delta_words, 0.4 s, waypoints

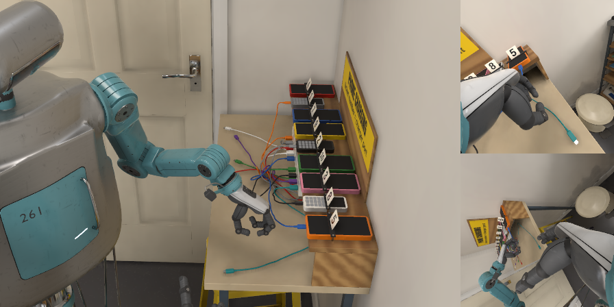R -54 871 770, 8 -21 98, 58 80 12, 96, tips 15 -12 123, 21 106 124, 4 106 125. L 63 961 1045, 0 97 -24, -100 0 3, 7, tips 18 -31 106, 18 -62 108, 6 -43 74. Base. Camera 1072, 0 56 83, 100 0 0

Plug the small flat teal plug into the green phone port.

R right 0t500500500 L left 6 down 22 near 3 tipaway 1 cw 32 tipright 1 close 1t500500500i500500500m500500500 B500500500
